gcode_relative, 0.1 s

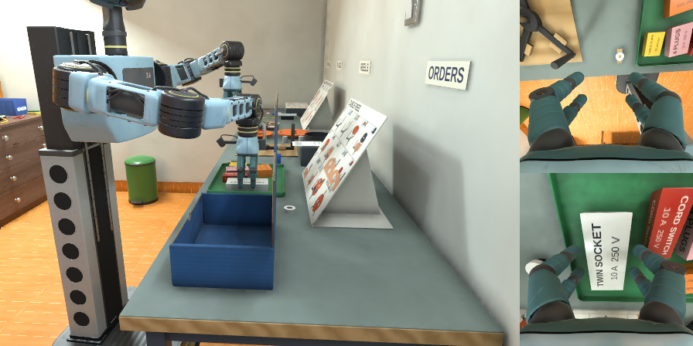R 431 4 36, -1 0 -100, -11 99 0, 70, tips 19 -43 131, 19 43 131, -19 43 131, -19 -42 132. L 321 330 192, 0 0 -100, 0 -100 0, 59, tips 19 38 131, 19 -38 131, -19 -38 131, -19 38 131. Base. Camera 608 -1039 379, -13 95 -29, 99 13 1

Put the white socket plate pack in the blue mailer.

T1 G91 G1 X0.7 Y-0.3 Z-0.6 A0.0 B0.0 C0.0 S70.0
T2 G91 G1 X0.0 Y0.0 Z0.0 A0.0 B0.0 C0.0 S60.0
